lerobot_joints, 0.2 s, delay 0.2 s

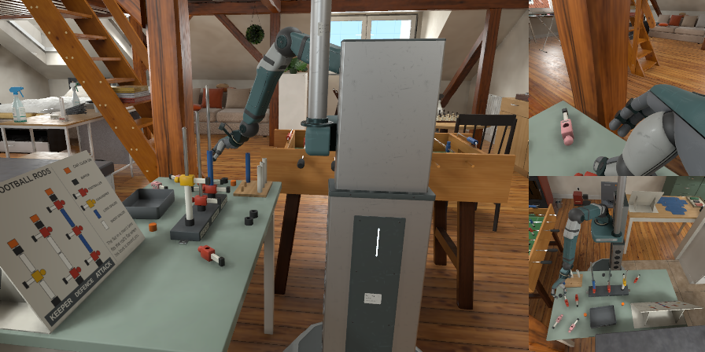R joints -59 63 92 -27 54, 383 606 109, -20 61 -76, 95 32 0, 40, tips 15 20 124, 21 74 125, 4 76 125. Torso joints 696. Base. Camera -1149 167 504, 95 13 -28, 14 -99 0
{"j1.pos": -58.9, "j2.pos": 62.6, "j3.pos": 92.0, "j4.pos": -27.0, "j5.pos": 54.4, "grip.pos": 41, "thumb_x.pos": 15.3, "thumb_y.pos": 20.2, "thumb_z.pos": 123.8, "index_x.pos": 21.1, "index_y.pos": 74.1, "index_z.pos": 124.9, "middle_x.pos": 4.3, "middle_y.pos": 75.8, "middle_z.pos": 125.1, "t1.pos": 696.3, "forward.pos": 0.0, "left.pos": 0.0, "turn_left.pos": 0.0}

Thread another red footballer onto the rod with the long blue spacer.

{"j1.pos": -60.1, "j2.pos": 66.0, "j3.pos": 89.7, "j4.pos": -28.2, "j5.pos": 54.3, "grip.pos": 47, "thumb_x.pos": 15.3, "thumb_y.pos": 17.0, "thumb_z.pos": 124.3, "index_x.pos": 21.1, "index_y.pos": 76.8, "index_z.pos": 125.0, "middle_x.pos": 4.3, "middle_y.pos": 76.9, "middle_z.pos": 125.8, "t1.pos": 696.2, "forward.pos": 0.1, "left.pos": 0.0, "turn_left.pos": 0.0}
